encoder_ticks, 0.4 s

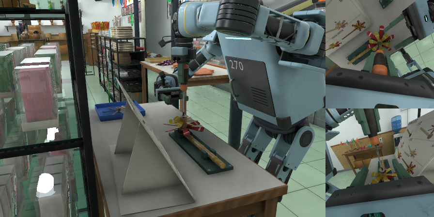R joints 44 49 -51 113 -40 39 -92, 379 -60 150, 2 100 0, 100 -2 0, 70. L joints 124 14 -92 108 102 -88 44, 378 -1 243, 2 1 -100, -76 -64 -2, 29. Torso joints 461. Base. Camera 800 932 432, -32 -90 -29, -94 34 -2
2551,2607,1470,3337,1595,2491,1007,70,3455,2209,1004,3280,3212,1044,2547,29,461,0,0,2048

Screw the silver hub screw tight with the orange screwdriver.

2550,2606,1470,3336,1596,2491,1006,70,3412,2209,1042,3285,3187,1012,1982,0,461,0,0,2048
